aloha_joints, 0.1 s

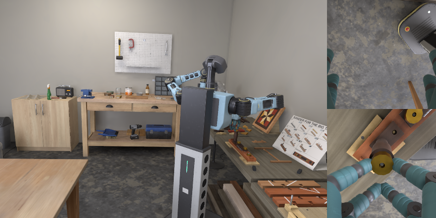R joints 98 33 -102 116 -88 80 85, 383 -65 144, 0 0 -100, -100 4 0, 18, tips 18 -16 130, 19 18 131, -19 4 131, -19 -6 130. L joints 116 62 -85 113 113 -110 105, 389 247 353, 0 0 -100, -65 -76 0, 112, tips 18 66 131, 19 -66 131, -19 -66 131, -19 66 131. Torso joints 680. Base. Camera -1318 -747 660, 75 63 -21, 65 -76 4
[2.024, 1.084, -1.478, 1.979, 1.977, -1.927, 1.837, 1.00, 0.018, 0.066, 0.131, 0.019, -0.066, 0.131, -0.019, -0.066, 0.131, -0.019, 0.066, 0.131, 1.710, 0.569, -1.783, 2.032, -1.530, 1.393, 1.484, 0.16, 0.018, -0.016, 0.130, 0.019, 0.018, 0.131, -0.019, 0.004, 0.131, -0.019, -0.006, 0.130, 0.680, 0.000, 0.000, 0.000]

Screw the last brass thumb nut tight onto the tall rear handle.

[2.024, 1.085, -1.478, 1.980, 1.977, -1.927, 1.838, 1.00, 0.018, 0.066, 0.131, 0.019, -0.066, 0.131, -0.019, -0.066, 0.131, -0.019, 0.066, 0.131, 1.710, 0.571, -1.783, 2.031, -1.528, 1.394, 1.523, 0.03, 0.018, 0.011, 0.115, 0.019, -0.023, 0.104, -0.019, -0.034, 0.099, -0.019, 0.030, 0.101, 0.681, 0.000, 0.000, 0.000]
